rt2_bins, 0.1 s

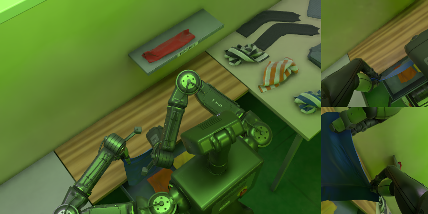R 338 7 1008, 20 -54 -82, 97 3 22, 0, tips 14 41 126, 25 47 125, 7 52 126, -10 43 56, -22 42 51. L 340 179 1013, -38 -9 -92, -93 5 37, 0, tips 15 -38 125, 25 -48 125, 5 -48 126, -10 -43 56, -22 -41 51. Base. Camera -325 439 2433, 46 -31 -83, -62 -79 -5

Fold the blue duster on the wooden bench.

0 128 128 128 128 128 128 255 128 128 128 128 128 128 128 128 128 128 128 128 128 128 128 128 128 128 128 128 128 255 128 128 128 128 128 128 128 128 128 128 128 128 128 128 128 128 128 128
